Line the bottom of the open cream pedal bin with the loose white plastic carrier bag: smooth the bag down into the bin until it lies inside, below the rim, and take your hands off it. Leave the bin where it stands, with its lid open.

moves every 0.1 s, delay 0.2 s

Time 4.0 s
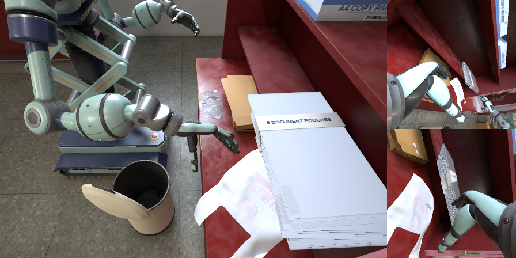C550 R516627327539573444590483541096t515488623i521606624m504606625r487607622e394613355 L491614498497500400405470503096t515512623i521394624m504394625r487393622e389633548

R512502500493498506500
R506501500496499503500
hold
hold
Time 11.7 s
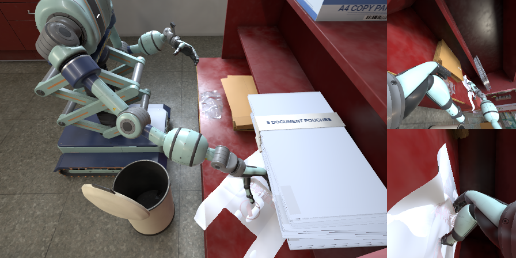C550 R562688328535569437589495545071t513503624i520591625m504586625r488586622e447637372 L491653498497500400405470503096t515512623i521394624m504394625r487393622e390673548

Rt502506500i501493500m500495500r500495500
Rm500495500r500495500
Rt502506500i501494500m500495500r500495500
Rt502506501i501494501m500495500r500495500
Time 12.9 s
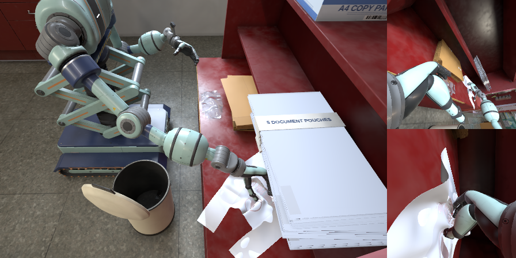C550 R562688328536569437589495545042t514518625i520582626m504568625r488567622e448636372 L491654498497500400405470503096t515512623i521394624m504394625r487393622e390673548

Rt501505500m500495500r500495500
Rt501505500i501500500m500495500r500495500
Rt501505500m500495500r500495500
Rt500505500m500495500r500495500
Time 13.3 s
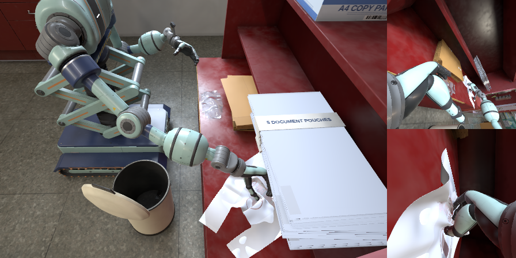C550 R562688328536569437589495545033t514523625i520582626m504561625r488561622e448636372 L491654498497500400405470503096t515512623i521394624m504394625r487393622e390673548

Rt500506500i501500500m500495500r500495500
Rt500505500m500495500r500495500
Rt500505500m500495500r500495500
Rt500505500m500494500r500495500
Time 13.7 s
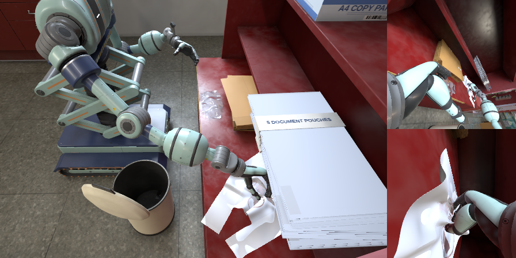C550 R562688328536569437589495545024t515530625i520583626m504555626r488555622e447636371 L491653498497500400405470503096t515512623i521394624m504394625r487393622e390673548

Rt500506500i501500500m500494500r500495500
Rt500506500
Rt500506500m500496499
Rt500507499
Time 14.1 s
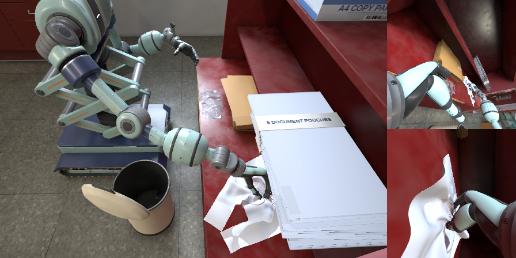C550 R562688328536569437589495545017t515535625i520583625m504550626r488548622e447636371 L491653498497500400405470503096t515512623i521394624m504394625r487393622e390673548

Rt500508499
Rt500509499
hold
Rt502517493i501491499m501493496r500512500
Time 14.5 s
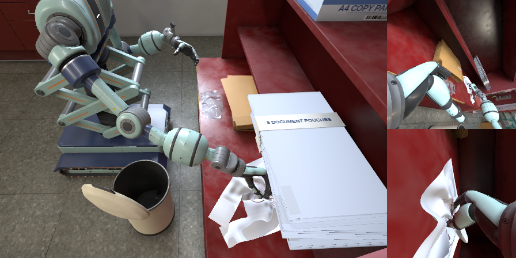C550 R562688328536569437589495545012t515539625i520583625m504549627r488547622e447636371 L491653498497500400405470503096t515512623i521394624m504394625r487393622e390673548

Rt504531484i501482498m501488493r500511500
Rt505540474i500474495m502484490
R495501502t503530480i500480496
R495499502t502517488m501495497
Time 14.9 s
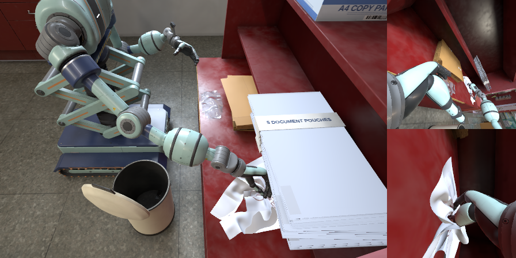C550 R562688328536569437589495545000t518558618i520574625m504543623r488557622e448636371 L491654498497500400405470503096t515512623i521394624m504394625r487393622e390673548

R496497502500500500500t503515490m500499500r500499500
R496494502i500482496
R496491501
R495489501t502512492i500484496
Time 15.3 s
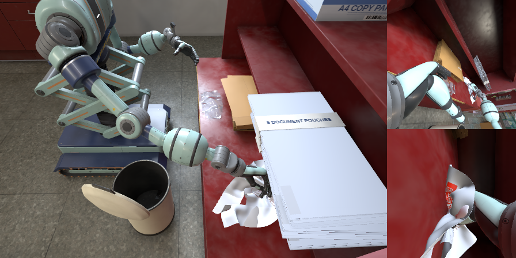C550 R562688328536569437589495545000t517564615i520575625m505537619r488558622e447637371 L491654498497500400405470503096t515512623i521394624m504394625r487393622e390673548

R493488502500500501500t500506497i500488498m500502501
R489485501t499499501i500493499m499504502
R484480500499500502500t499497502i500494499m500504502
R478475500499500502500
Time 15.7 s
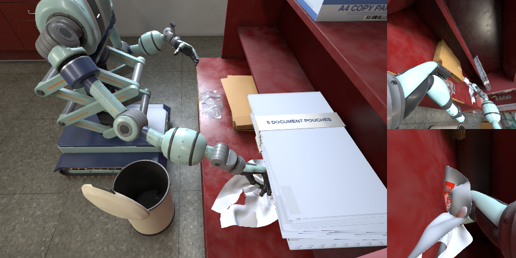C550 R561684328535569437589496545000t518564616i521575625m505538620r488557622e445638370 L491654498497500400405470503096t515512623i521394624m504394625r487393622e390673548

R473472501499500503500t499500500i500493499m500501501
R467471502498498504500t500504497i499491498m500499500e478508487
R463471503498497504500t500508495i499489497m500498499
R459472505497496505500t501511493i499486497m500498499
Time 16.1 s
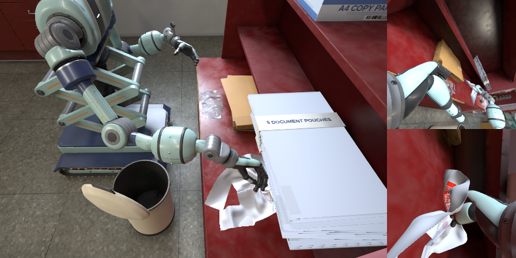C550 R551673329533569436589500545000t518563617i521574625m505540621r488557622e436642364 L491654498497500400405470503096t515512623i521394624m504394625r487393622e390673548

R458473506497495506500t502514490i499484496m500497498
R456474507497494506500t502517488i499482496m500496498
R455473506497494506500
R455473507496494507500
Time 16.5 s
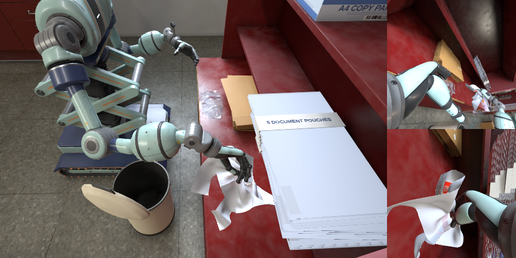C550 R535662331532569435585508551000t518564616i521574625m505538621r488557622e422644355 L491654498497500400405470503096t515512623i521394624m504394625r487393622e390673548

R455472507496494507500
R455473506497494507500e477485483
R455474506497494506500
R456474506497494506500
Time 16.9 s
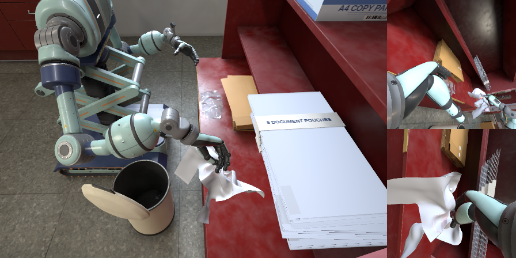C550 R517650334533567434579519558000t517564616i521575625m505538621r488557622e407638344 L491654498497500400405470503096t515512623i521394624m504394625r487393622e390673548

R460476506497495506500
R469481504498496505500
R479488502499498504500
R489494501
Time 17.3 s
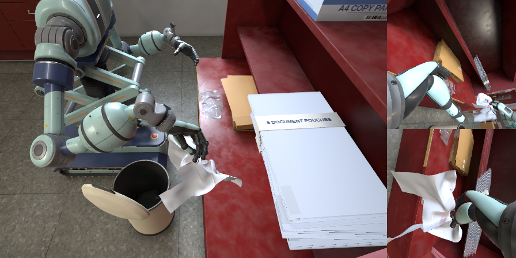C550 R500640337533567433572528563000t517564616i521575625m505538621r488557622e395632338 L491654498497500400405470503096t515512623i521394624m504394625r487393622e390673548

Rt502513491i500484496m500499498
Rt501507496i500488498m500501500
Rt500500501i500493499m500503502
Rt499498501i499495499m500503502
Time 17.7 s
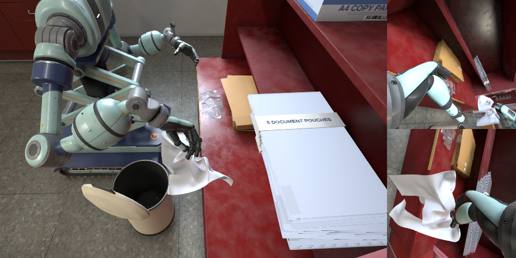C550 R496638337532567433571530564000t518564616i521575625m505538620r488557622e393631337 L491654498497500400405470503096t515512623i521394624m504394625r487393622e390673548

Ri499494499
hold
hold
hold
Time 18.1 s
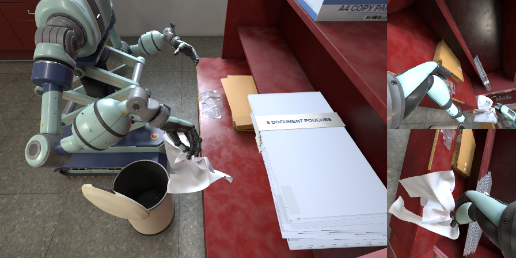C550 R496638337532567433571530564000t518563617i521574625m505540621r488557622e393631337 L491654498497500400405470503096t515512623i521394624m504394625r487393622e390673548

hold
hold
hold
hold
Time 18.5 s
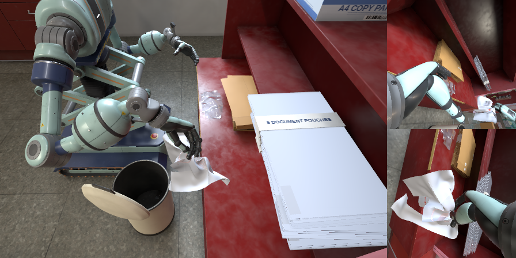C550 R496638337532567433571530564000t517563617i521574625m505540621r488557622e393631337 L491654498497500400405470503096t515512623i521394624m504394625r487393622e390673548

R491501502500500502500
R483503505501501504500
R472506509501502507500
R463507511501503509500
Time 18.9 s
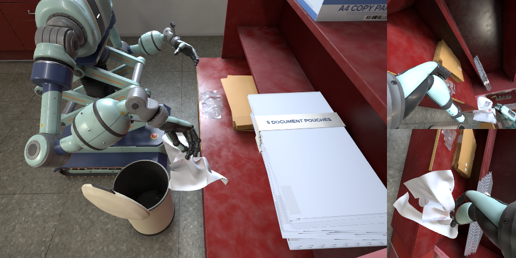C550 R494638338530568433570531564000t517563617i521574625m505540621r488557622e393631337 L491654498497500400405470503096t515512623i521394624m504394625r487393622e390673548

R455508513502503511500t500501500i500493499m500501501
R451509514503503512500t500505498i500491498m500499500e487506504
R452510514504503513500t501509495i499488497m500499499e488507505
R453510513505503513500t501512493i499486497m500498498e486498500
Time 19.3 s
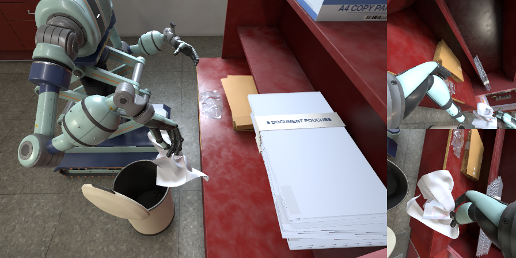C550 R478642342519573434568539562000t518563617i521574625m505540622r488557622e386633338 L491654498497500400405470503096t515512623i521394624m504394625r487393622e390673548

R455509512506503513500t502515490i499483496m500497498r500499500e482488495
R457509512507503513500t502517487i499481495m500496497e480481492
R460510512508503513500m500496498e480477491
R465514510507502512500e481476491
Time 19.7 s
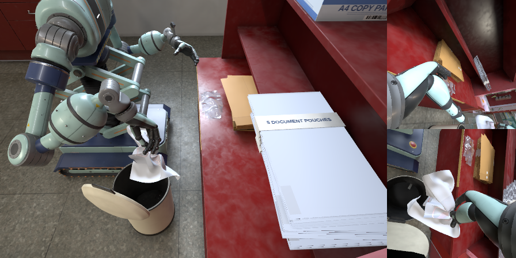C550 R458646348503579439563546563000t518564616i521575625m505538621r488557622e377634340 L491653498497500400405470503096t515512623i521394624m504394625r487393622e390673548

R474520507506502510500m500498499e486479492
R483527505505502509500t502514490i500482496e494487494
R492532502504502508500t501508496i500487498m500501501
R497536501503501507500t500501500i500492499m500503502
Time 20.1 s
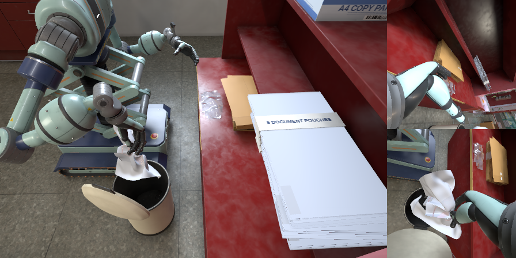C550 R445654352488584446557550565000t517564616i521575625m505538620r488556622e366627339 L491654498497500400405470503096t515512623i521394624m504394625r487393622e390672548

R499538500503501506500t499500500i499493499
R499538500503501506500t500504497i499490498m499500500
R500538500503501506500t500508495i499487497m500498499
R500538500503501506500t501512492i499485496m500498498
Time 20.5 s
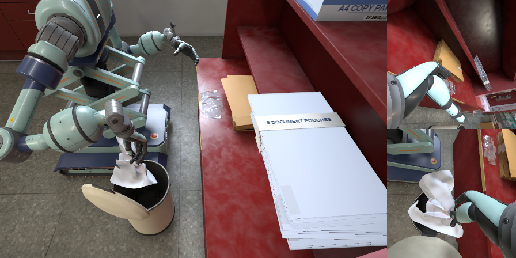C550 R444669352478584450553553566000t518564617i521575625m505540622r488556622e365627339 L491654498497500400405470503096t515512623i521394624m504394625r487393622e390673548

R500539500503501505500t502515490i499483496m501497498
R499540500502501504500t503518487i499481495m500497497
R499542500502501503500
R499543500502501502500t503517488m500498499
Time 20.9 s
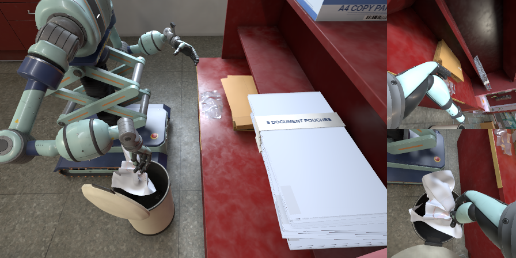C550 R444686352469583454549555567000t517564616i521575625m505538620r488556622e369627338 L491654498497500400405470503096t515512623i521394624m504394625r487393622e390673548

R500543500
R500544500502500500500
R499544500
R499545500502500499500
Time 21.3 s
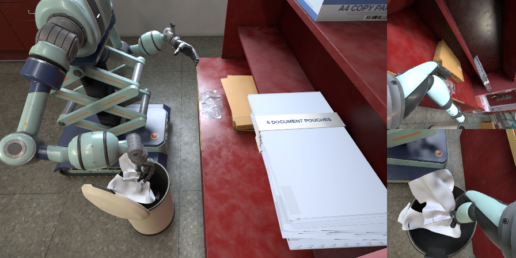C550 R444705352466583456548556568000t517565616i521575625m505537620r488556622e372632339 L491654498497500400405470503096t515512623i521394624m504394625r487393622e390673548

R500545501502500499500e510527518
R500545501e512528520
R500545501501500500500e514527520
R500544500502500500500
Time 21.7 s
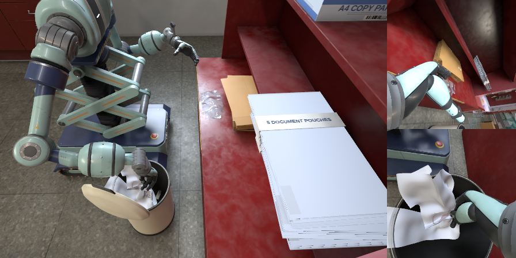C550 R444725352466584458548554569000t517565616i521575625m505537620r488556622e375640345 L491654498497500400405470503096t515512623i521394624m504394625r487393622e390673548

R500541500
R499537500501501499500
R499528500
R499518500501500500500
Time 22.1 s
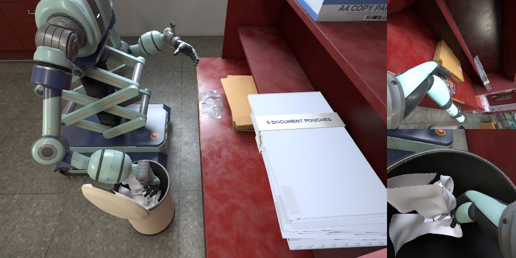C550 R444743352465585460548553570000t517565616i521575625m505537620r488556622e379650352 L491654498497500400405470503096t515512623i521394624m504394625r487393622e390673548

R500508500
Rt502511493i500484497m500499500
Rt501504498i500489498m500502501
Rt500498501i500493499m500504502
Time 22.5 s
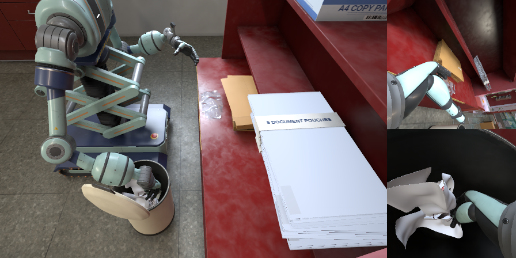C550 R444750352465585461548552571000t517565616i521575625m505537620r488556622e382654356 L491654498497500400405470503096t515512623i521394624m504394625r487393622e390673548

Rt499498501i499493499
hold
R500499500
hold
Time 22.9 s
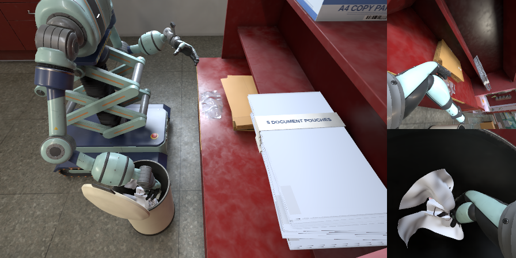C550 R444750352465585461548552571000t518564617i522575625m505540621r488556622e382653356 L491654498497500400405470503096t515512623i521394624m504394625r487393622e390673548

hold
hold
hold
hold
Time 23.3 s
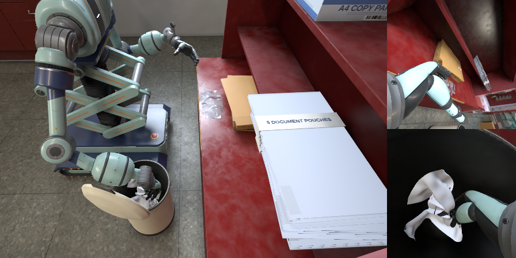C550 R444750352465585461548552571000t517564617i521575625m505540621r488556622e382654356 L491654498497500400405470503096t515512623i521394624m504394625r487393622e390673548

hold
R500503500
R500507500t498488505i499498500m499510504r499507501
R499512500t498467510i499510501m499534507r499524502
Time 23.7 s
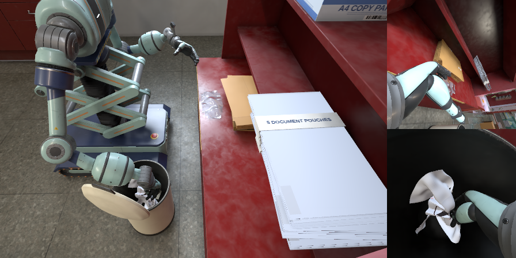C550 R444750352465585461548552571000t517564617i521575625m505540621r488556622e382654356 L491654498497500400405470503096t515512623i521394624m504394625r487393622e390673548

R499516500t497446509i500520500m499550505r500537500
R499518500t498448504i500521500m500545501r501529499
R500518499500500500500t499463498m500525497
R499519500m500510497r500507499
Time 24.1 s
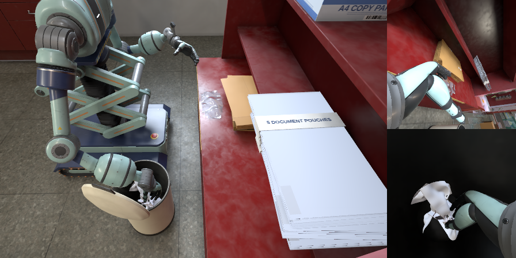C550 R444756352465585461548552571046t515524627i521589626m504580628r487586624e384656358 L491654498497500400405470503096t515512623i521394624m504394625r487393622e390673548

R499518500501500500500m500503499r500504499
R499518500
R499518499500500500500
R500518500
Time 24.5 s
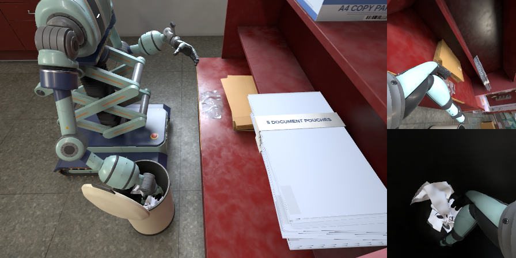C550 R444764352464585462548552571084t515498624i521597626m504597625r488597622e389659362 L491654498497500400405470503096t515512623i521394624m504394625r487393622e390673548

R500519500500500500500
R499519500
R499518499
R499517499500500500500
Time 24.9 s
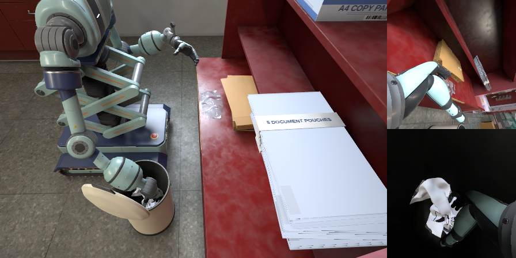C550 R444773352464585462548552571085t515497624i521597626m504597625r488597622e395662367 L491654498497500400405470503096t515512623i521394624m504394625r487393622e390673548

R499515499
R498512498499500501500
R495507496498500502500
R493501494497500503500
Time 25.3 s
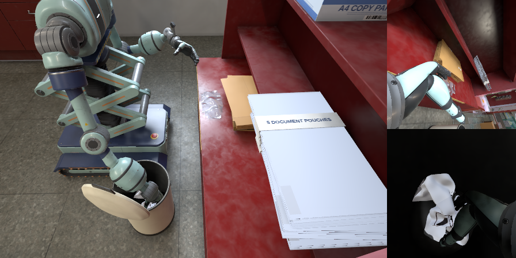C550 R443780351463585463547552571085t515497624i521597626m504597625r488597622e405664373 L491654498497500400405470503096t515512623i521394624m504394625r487393622e390673548

R492498492495500503500
R493496493496500503500
R494497495497500502500
hold
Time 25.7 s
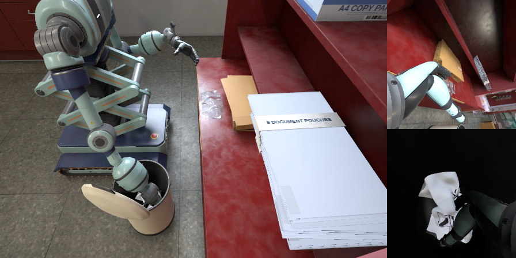C550 R441782348460582458545557568085t515497624i521597626m504597625r488597622e411663375 L491654498497500400405470503096t515512623i521394624m504394625r487393622e390673548

R498497500
hold
hold
hold
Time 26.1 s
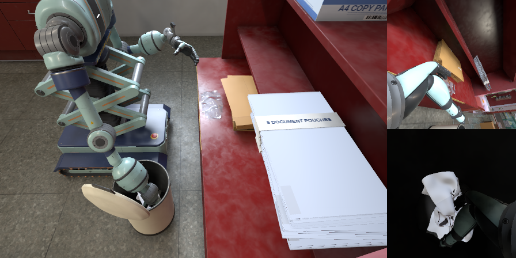C550 R440781346459580457545559567085t515497624i521597626m504597625r488597622e411663375 L491654498497500400405470503096t515512623i521394624m504394625r487393622e390673548

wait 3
R499495501
R500493501
R501489502501500499500
R502483503
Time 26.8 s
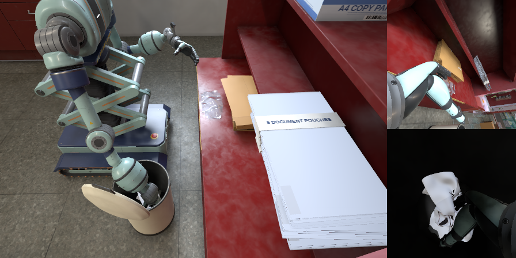C550 R440781346459580457544559567085t515497624i521597626m504597625r488597622e410663375 L491654498497500400405470503096t515512623i521394624m504394625r487393622e390673548

R501476504501500498500
R502470505501500498500
R502466506502500498500
R503461507502500497500
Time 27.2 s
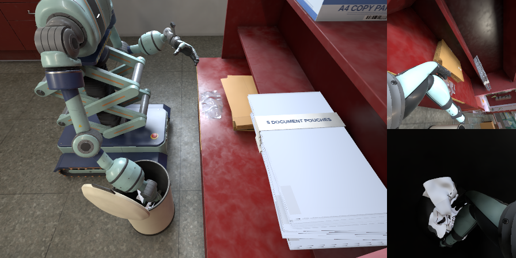C550 R441773348460581458545557568085t515497624i521597626m504597625r488597622e400662369 L491654498497500400405470503096t515512623i521394624m504394625r487393622e390673548

R503456507502500497500
R503452507502500498500
R503450505501500498500
R502449503
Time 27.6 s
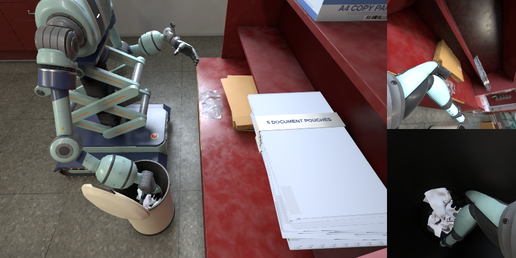C550 R443756351464584459547554570085t515497624i521597626m504597625r488597622e386657359 L491654498497500400405470503096t515512623i521394624m504394625r487393622e390673548

R500448501
R499447500499500500500e492479482
R499447500e493479483
R499447499499500500500e496478484
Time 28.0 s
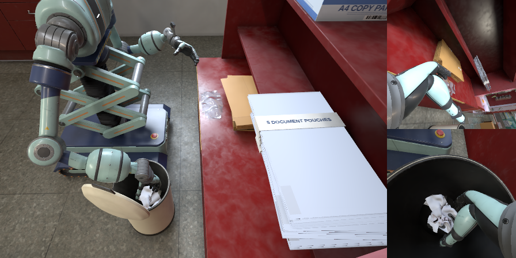C550 R444735352466585459548553570085t515497624i521597626m504597625r488597622e379647349 L491654498497500400405470503096t515512623i521394624m504394625r487393622e390673548

R499446499499500500500
R498447499499500500500
R498448499498500500500
R499449499
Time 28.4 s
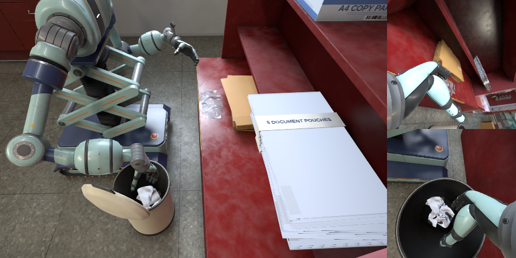C550 R444713353467584457548554569085t515497624i521597626m504597625r488597622e374636342 L491654498497500400405470503096t515512623i521394624m504394625r487393622e390672548

R499451499499500500500e504484491
R498456499499500500500e504489494
R498466499
R499477499
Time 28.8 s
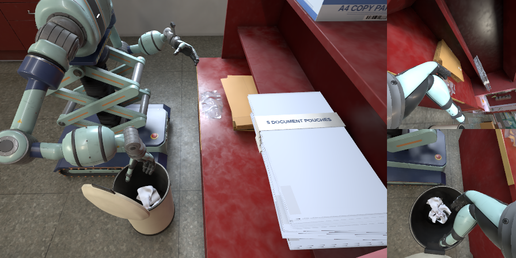C550 R444692352468583455548555568085t515497624i521597626m504597625r488597622e372626337 L491654498497500400405470503096t515512623i521394624m504394625r487393622e390672548

R499489500
hold
hold
hold
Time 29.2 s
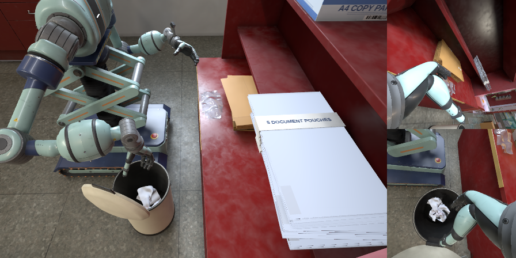C550 R444684352468583455548555568085t515497624i521597626m504597625r488597622e371624336 L491654498497500400405470503096t515512623i521394624m504394625r487393622e390672548

R499499500
hold
hold
hold
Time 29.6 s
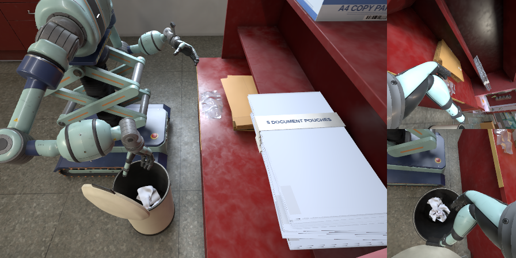C550 R444684352467583455548556568085t515497624i521597626m504597625r488597622e371624336 L491654498497500400405470503096t515512623i521394624m504394625r487393622e390672548

hold
hold
hold
hold
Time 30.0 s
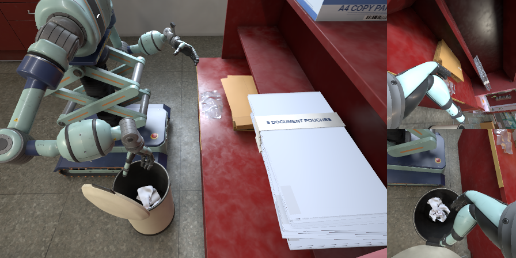C550 R444684352467583455548556568085t515497624i521597626m504597625r488597622e371624336 L491654498497500400405470503096t515512623i521394624m504394625r487393622e390672548

done
